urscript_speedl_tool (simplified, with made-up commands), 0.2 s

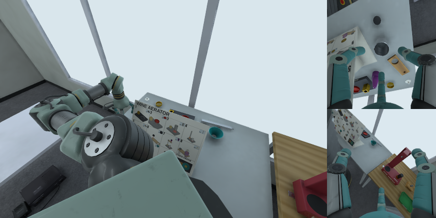R 436 250 -192, -2 42 91, 100 5 -1, 142, tips 0 -82 147, 71 41 147, -71 41 147. L -240 577 538, 0 100 -1, -94 0 33, 85, tips 0 51 146, 44 -25 147, -44 -25 146. Base. Head 63 44. Camera 688, 0 70 72, 100 0 0

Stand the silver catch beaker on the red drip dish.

right: speedl(in_tool([0.000, 0.000, 0.000, 0.00, 0.00, 0.00]), a=5)
right: rq_move(0)
right: set_thumb([0.000, 0.000, 0.000])
right: set_index([0.000, 0.000, 0.000])
right: set_middle([0.000, 0.000, 0.000])
left: speedl(in_tool([0.002, 0.002, 0.126, -0.02, -0.02, -0.04]), a=5)
left: rq_move(101)
left: set_thumb([0.000, 0.000, 0.000])
left: set_index([0.000, 0.000, 0.000])
left: set_middle([0.000, 0.000, 0.000])
set_base([0.000, 0.000, 0.00])
set_head([0.00, 0.00])
